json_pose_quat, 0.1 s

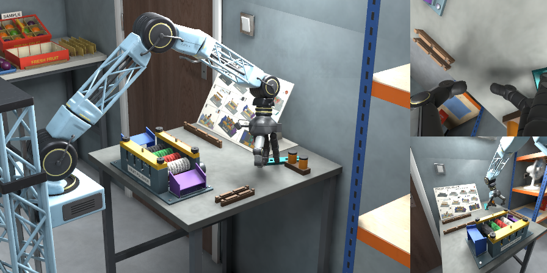R 735 -244 55, -24 -25 -94, 78 52 -34, 45, tips 0 -35 158, 30 125 157, 0 33 160, -30 124 157. Base. Camera -761 -1801 1104, 57 72 -40, 78 -62 0
{"arm": {"position": [0.735, -0.244, 0.055], "rotation": [0.049, -0.458, -0.871, 0.170], "gripper": 0.045, "thumb": [0.000, -0.035, 0.158], "index": [0.030, 0.125, 0.157], "middle": [0.000, 0.033, 0.160], "ring": [-0.030, 0.124, 0.157]}, "base": [0.000, 0.000, 0.000]}

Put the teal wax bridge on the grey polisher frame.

{"arm": {"position": [0.716, -0.255, 0.053], "rotation": [0.050, -0.430, -0.883, 0.182], "index": [0.030, 0.118, 0.162], "middle": [0.000, 0.034, 0.161]}}
